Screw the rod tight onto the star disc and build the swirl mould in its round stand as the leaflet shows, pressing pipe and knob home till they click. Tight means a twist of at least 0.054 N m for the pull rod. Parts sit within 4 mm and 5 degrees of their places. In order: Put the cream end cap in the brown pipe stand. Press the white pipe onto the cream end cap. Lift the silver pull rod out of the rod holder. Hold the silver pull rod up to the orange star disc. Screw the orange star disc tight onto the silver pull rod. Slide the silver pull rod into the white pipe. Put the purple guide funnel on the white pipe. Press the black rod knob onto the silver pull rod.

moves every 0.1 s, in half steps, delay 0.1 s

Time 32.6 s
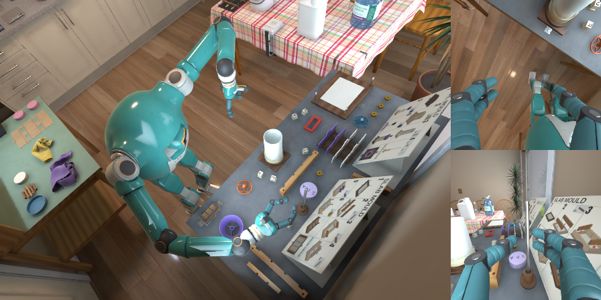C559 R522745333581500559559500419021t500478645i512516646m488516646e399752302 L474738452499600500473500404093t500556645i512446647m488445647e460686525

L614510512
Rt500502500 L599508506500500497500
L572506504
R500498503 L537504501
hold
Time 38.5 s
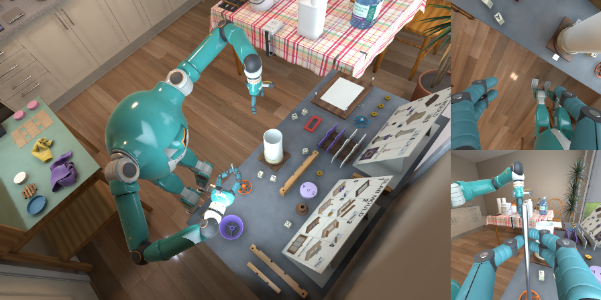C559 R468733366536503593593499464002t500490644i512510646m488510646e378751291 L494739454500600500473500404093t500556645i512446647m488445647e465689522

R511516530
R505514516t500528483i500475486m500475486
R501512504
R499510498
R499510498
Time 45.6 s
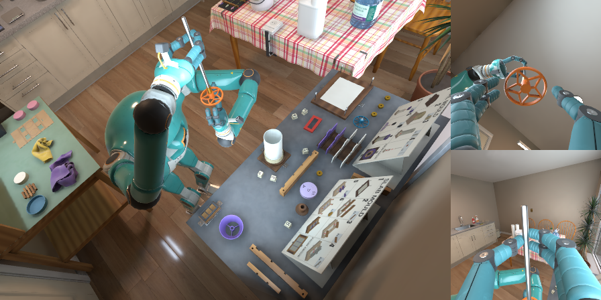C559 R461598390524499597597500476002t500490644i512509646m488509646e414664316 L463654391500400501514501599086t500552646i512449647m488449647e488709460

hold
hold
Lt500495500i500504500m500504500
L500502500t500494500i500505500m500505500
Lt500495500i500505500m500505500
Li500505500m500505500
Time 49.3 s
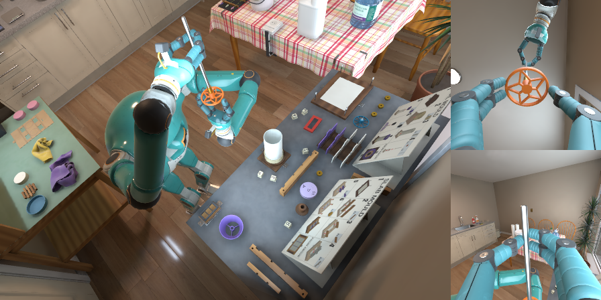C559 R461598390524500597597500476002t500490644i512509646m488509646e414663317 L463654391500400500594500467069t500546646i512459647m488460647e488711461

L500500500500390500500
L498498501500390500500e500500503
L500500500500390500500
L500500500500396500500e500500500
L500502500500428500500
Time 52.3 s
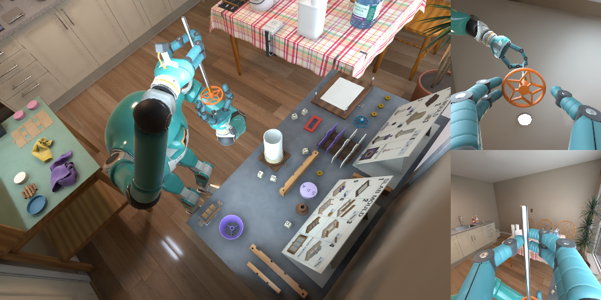C559 R461598390524499597597500476002t500490645i512509646m488509646e414664316 L463654391500400500591500541080t500550646i512452647m488452647e468760449

L499500498500610500500e533464522
Rm500474485 L499500498500610500500
L500500500500610500500
L500500500500610500500e525468516
L500498500500610500500
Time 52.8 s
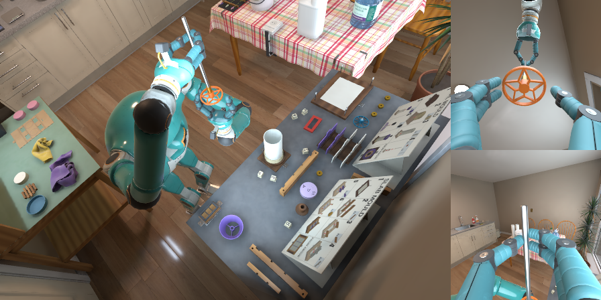C559 R461598390524499597597500476002t500490645i512509646m488509646e414664316 L463654391500400500582500443081t500550646i512452647m488452647e476751454

L500498500500610500500e520468512
L500500500500610500500
L498500501500608500500e516472510
L500500500500610500500
L499500498500610500500e513472507
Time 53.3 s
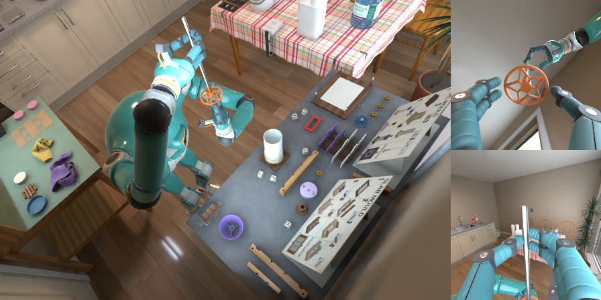C559 R461598390524499597597500476002t500490645i512509646m488509646e414664317 L463654391499400500504500400081t500550646i512452647m488452647e480744457

L499500498500610500500
L498500501498610501500e509476505
L500500500500610500500
L500500500500610500500
L502500499500610500500e508480504
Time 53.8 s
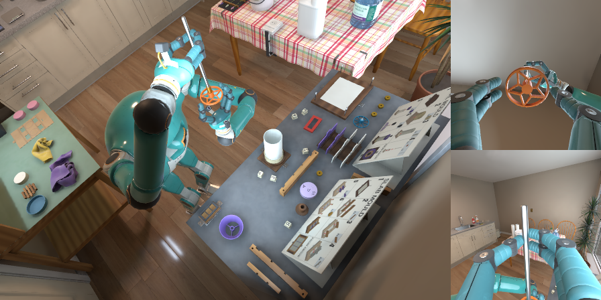C559 R461598390524499597597500476002t500490645i512509646m488509646e414663316 L463654391500400500411500454081t500550646i512452647m488452647e483738459

L500500500500610500500
L500500500500610500500e508478504
L500500500500610500500
L500498500500610500500e507482502
L500500500500610500500
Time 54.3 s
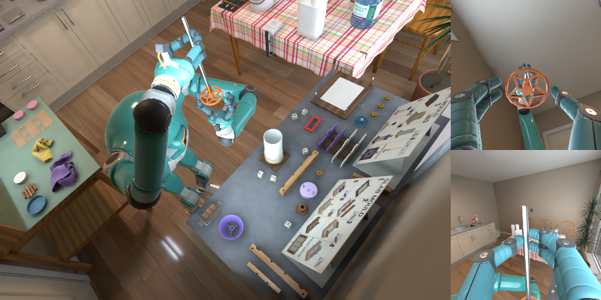C559 R461598390524499597597500476002t500490645i512509646m488509646e414664317 L463654391499400500415501552081t500550646i512452647m488452647e485732460

L498500501500610500500e504484502
L500500500500608500500
L499500498501608502500e504482502
L500500500501610502500
L498498501500604500500
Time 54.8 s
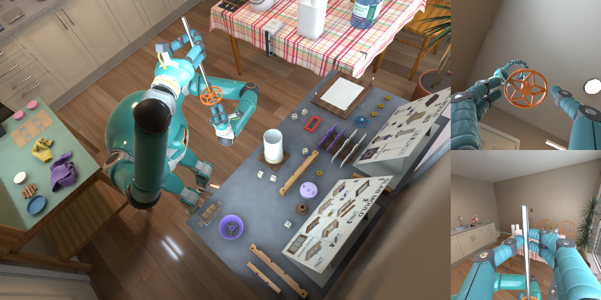C559 R461598390524499597597500476002t500490645i512509646m488509646e414663317 L463654391500400500490500599081t500550646i512452647m488452647e486728460

L500502500500564500500e503492500
L500500500500524500500
hold
hold
hold
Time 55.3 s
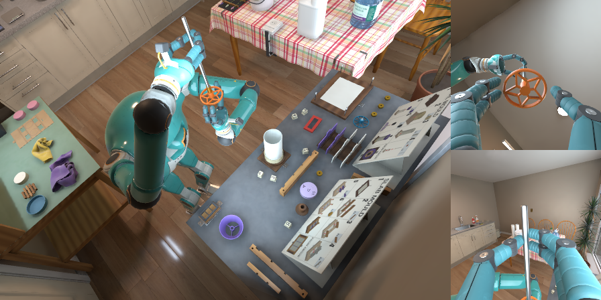C559 R461598390524499597597500476002t500490645i512509646m488509646e414664317 L463654391500400500519500598080t500550646i512452647m488452647e486727460

Lt500494500i500505500m500505500
hold
Li500505500
Li500505500m500505500
Lt500499500i500505500m500505500
Lt500496500i500505500m500505500
Lt500501500i500505500m500499500
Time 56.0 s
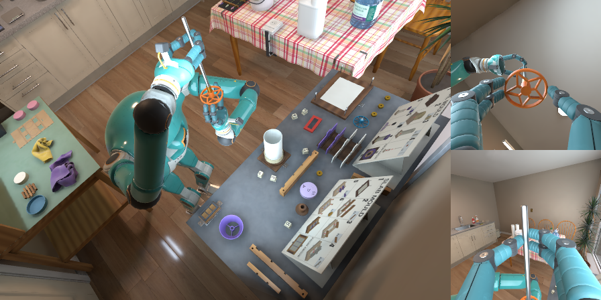C559 R461598390524499597597500476002t500490645i512509646m488509646e414664317 L463654391500400500519500598068t500544646i512460647m488459647e486727460

Lt500499500i500501500m500501500
L500500500500478500500
L500500500500436500500
L500500500500404500500e496510498
L500500500500392500500
L500500500500390500500e496512498
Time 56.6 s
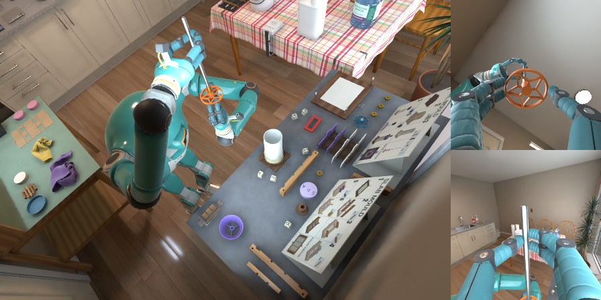C559 R461598390524499597597500476002t500490645i512509646m488509646e414663317 L463654391500400500458500591069t500545646i512460647m488459647e485730460

L502502499500388500500
L500500500500388500500e496514498
L500500500500390500500
L500498500500390500500e496514498
L500500500500390500500
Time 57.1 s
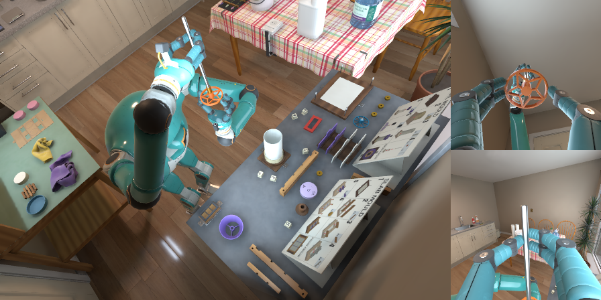C559 R461598390524499597597500476002t500490645i512509646m488509646e414663316 L463654391500400500402500521069t500545646i512460647m488459647e484734459

L500500500500390500500e496516498
L500500500500390500500
L500498500500390500500e493518498
L501498502500390500500
L500500500500390500500e492520496
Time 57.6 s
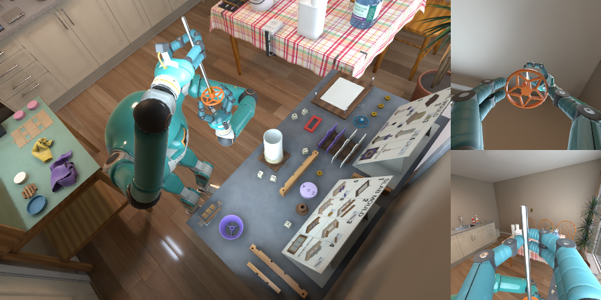C559 R461598390524500597597500476002t500490645i512509646m488509646e414663317 L463654391500400500432500427069t500545646i512460647m488459647e482739458

L500502500500388500500
L500498500500388500500e489522493
L500498500500390500500
L500500500500390500500e489522493
L500502500500390500500
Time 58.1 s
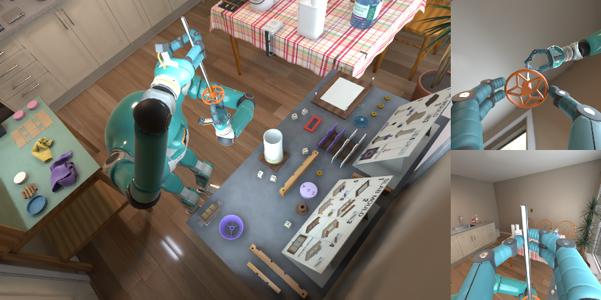C559 R461598390524499597597500476002t500490645i512509646m488509646e414664317 L463654391500400500537500407069t500545646i512460647m488458647e479745456

L500500500500390500500e485526491
L500498500500390500500
Rt500527484i500476487m500473484 L500500500501390502500e480528488
L500500500500390500500
L501500502500390500500
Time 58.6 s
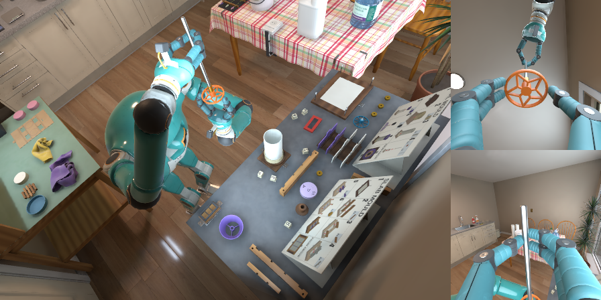C559 R461598390524499597597500476002t500490645i512509646m488509646e414663317 L463654391500400500597500474069t500545646i512460647m488458647e474753453

L503500500500388500500e474532483
R500500500498500501500 L500500500500390500500
L500500500500390500500e471530480
L500500500500390500500
L498498501500390500500e443544461
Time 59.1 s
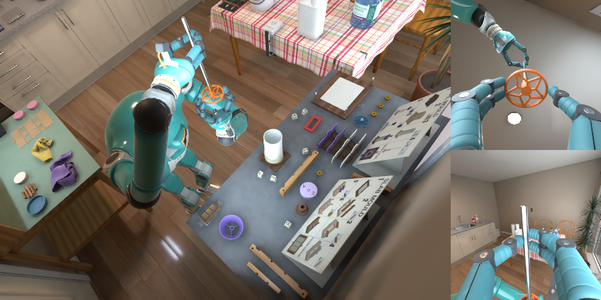C559 R461598390524500597597500476002t500490645i512509646m488509646e414663317 L463654391499400500564500577069t500545646i512460647m488458647e466762447

L500498500500410500500e434546453
L502500499501454502500
hold
hold
hold
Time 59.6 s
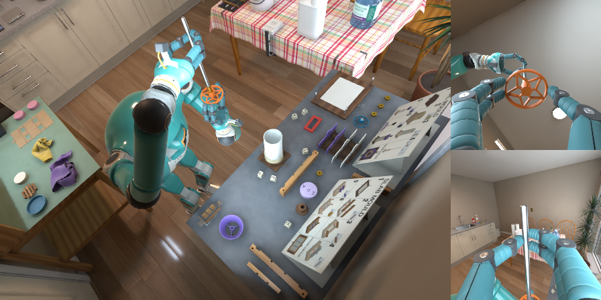C559 R461598390524500597597500476002t500490645i512509646m488509646e414663317 L463654391500400500528500596069t500545646i512460647m488458647e457768441

L498500501t500499500
L497500500t500499500i500501500m500501500e491504495
L498500501500502500500t500502500i500498500m500498500e488506492
L500500500500510500500t500503500i500497500m500497500e488504492
L500500500500548500500t500505500i500495500m500495500e499500498
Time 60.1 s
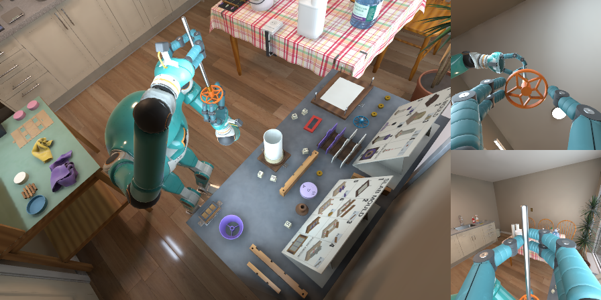C559 R461598390524500597597500476002t500490645i512509646m488509646e414663317 L463654391500400500530500595070t500546646i512459647m488458647e455769440

L500500500498588501500i500493500m500494500
L498500501497608500500t500502500
L498500501499610498500e546470532
L499500498500612500500
L500500500500612500500
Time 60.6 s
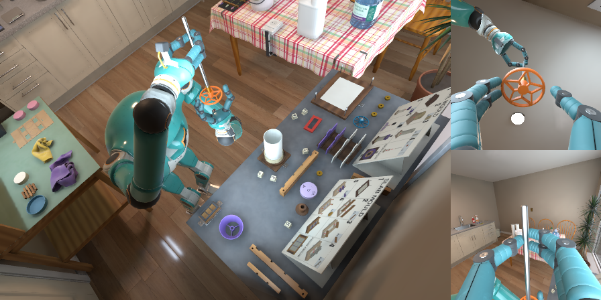C559 R461598390524500597597500476002t500490645i512509646m488509646e414663317 L463654391499400500591500541080t500550646i512452647m488452647e463764445

L500500500500610500500e542466528
L500500500500610500500
L500500500500610500500
L499500498500610500500e529464520
L499500498500610500500
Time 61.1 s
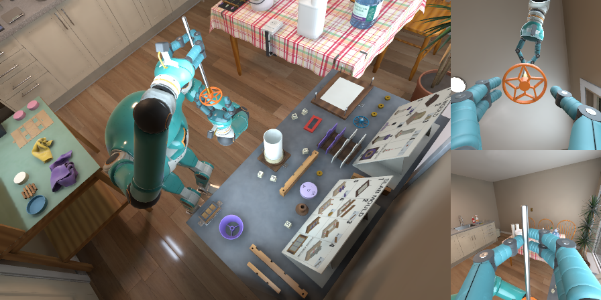C559 R461598390524500597597500476002t500490645i512509646m488509646e414663317 L463654391500400500581500442081t500550646i512452647m488452647e473755452

L500498500499610498500
L500500500500612500500e523468513
L500500500500612500500
L500500500500610500500e517470512
L500498500500610500500
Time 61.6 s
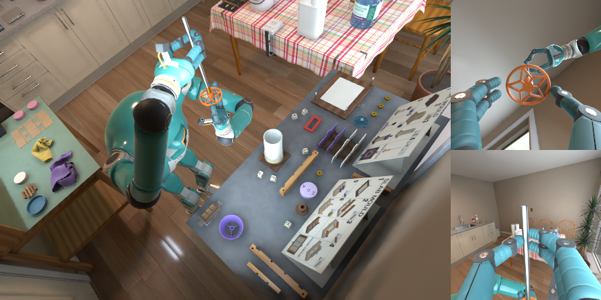C559 R461598390524500597597500476002t500490645i512509646m488509646e414663317 L463654391500400500481500402081t500550646i512452647m488452647e478746456

L500500500500610500500e515472509
L499502498500612500500
L500500500500612500500e512476506
L498498501500610500500
L500500500500610500500e509476505
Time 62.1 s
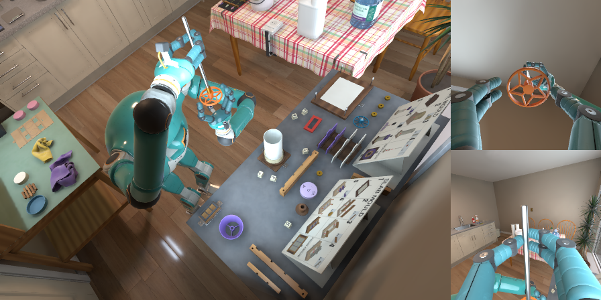C559 R461598390524500597597500476002t500490645i512509646m488509646e414663317 L463654391499400500406501466081t500550646i512452647m488452647e482740458

L500500500498610501500
L500500500500610500500e508478504
L500500500500612500500
L500498500500612500500e508480504
L499500498500610500500
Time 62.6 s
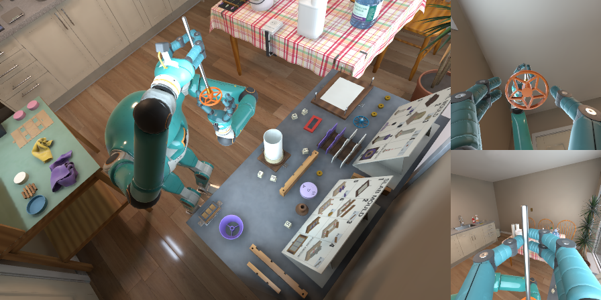C559 R461598390524500597597500476002t500490645i512509646m488509646e414663317 L463654391500400500423500564081t500550646i512452647m488452647e484734459

L498500501500610500500e505480503
L500500500500612500500
L500500500500612500500e508472507
L500500500500604500500
L500500500500564500500e505482503
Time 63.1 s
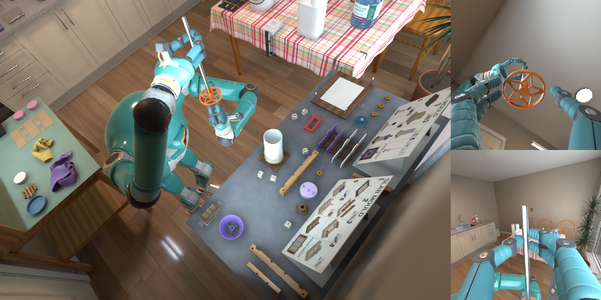C559 R461598390524500597597500476002t500490645i512509646m488509646e414663317 L463654391500400500505500600081t500550646i512452647m488452647e486729460

hold
L500500500500504500500
hold
hold
L498500497
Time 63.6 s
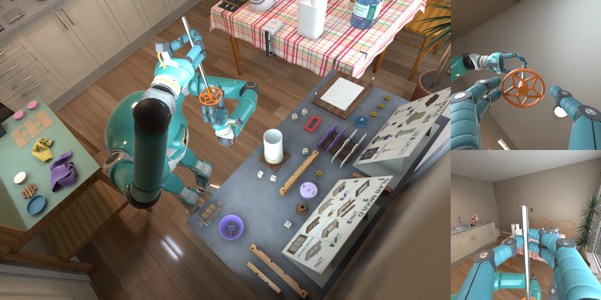C559 R461598390524500597597500476002t500490645i512509646m488509646e414663317 L463654391500400500524500597081t500550646i512452647m488452647e486728460

L495500497
hold
L499500498
hold
hold
Lt500495500i500504500m500504500
